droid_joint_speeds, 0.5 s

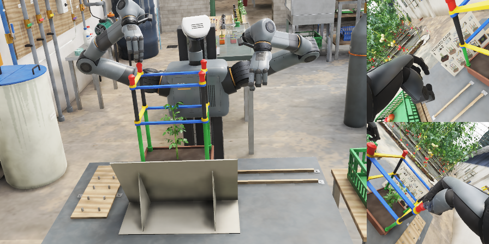R joints 94 102 -21 128 118 -95 46, 359 -194 516, 18 1 -98, 94 31 17, 0, tips 17 42 122, 24 51 124, 6 48 123, -13 40 65. L joints 126 111 -82 134 108 -81 42, 439 248 400, 0 1 -100, -98 18 0, 14, tips 17 -25 107, 26 -68 109, 6 -43 75, -13 -40 67. Torso joints 455. Base. Camera 1858 151 910, -91 -12 -40, -9 99 -8

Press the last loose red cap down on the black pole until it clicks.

[-0.08, 0.11, 0.01, 0.08, 0.03, 0.12, -0.03, 1.00, -0.005, -0.038, 0.017, 0.002, 0.018, 0.009, 0.000, 0.016, 0.010, 0.000, 0.001, -0.008, 0.00, -0.01, 0.00, -0.01, 0.00, 0.00, 0.00, 0.85, 0.000, 0.000, 0.000, 0.000, 0.000, 0.000, 0.000, 0.000, 0.000, 0.000, 0.000, 0.000, 0.000, 0.000, 0.000, 0.000]
